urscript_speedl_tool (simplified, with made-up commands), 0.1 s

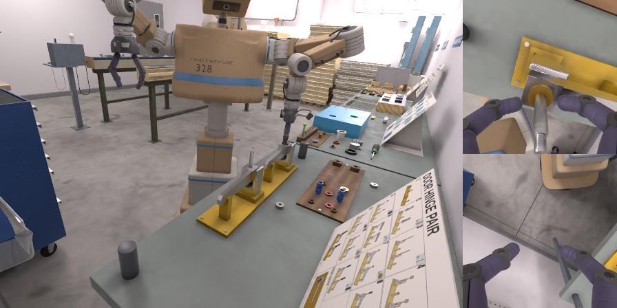R -340 164 864, 0 100 0, 99 0 -13, 50, tips 0 -33 146, 0 33 147. L 250 366 940, 0 100 1, -26 1 -97, 38, tips 0 28 130, 0 -27 131. Base. Camera 1311, 3 42 91, 100 -8 0

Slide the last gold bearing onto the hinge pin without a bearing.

right: speedl(in_tool([0.000, 0.000, 0.000, 0.00, 0.00, 0.00]), a=5)
right: rq_move(154)
right: set_thumb([0.000, 0.000, 0.000])
right: set_index([0.000, 0.000, 0.000])
left: speedl(in_tool([-0.001, 0.001, -0.098, 0.00, 0.00, 0.00]), a=5)
left: rq_move(177)
left: set_thumb([0.000, 0.000, 0.000])
left: set_index([0.000, 0.000, 0.000])
set_base([0.000, 0.000, 0.00])
